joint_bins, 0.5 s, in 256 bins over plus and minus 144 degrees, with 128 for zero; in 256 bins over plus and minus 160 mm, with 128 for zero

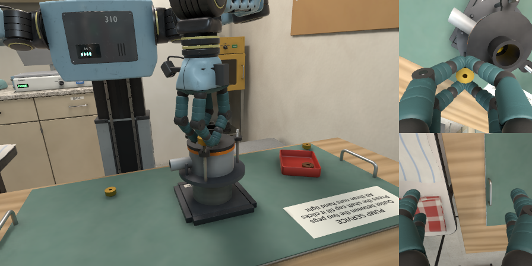R joints 111 54 -102 103 -77 93 138, 470 -234 243, 0 0 -100, 0 100 0, 112, tips 19 -66 131, 19 66 131, -19 66 131, -19 -66 131. L joints 100 39 -104 80 -81 85 167, 553 220 170, 0 0 -100, -62 78 0, 0, tips 19 5 131, 19 -6 131, -19 -6 131, -19 4 131. Torso joints 744. Base. Camera 966 146 322, -93 15 -33, 17 98 -4

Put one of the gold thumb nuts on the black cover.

128 128 128 128 128 128 128 255 128 128 128 128 128 128 128 128 128 128 128 128 127 128 128 128 128 127 128 0 128 128 128 128 128 128 128 128 128 128 128 128 128 128 128 128
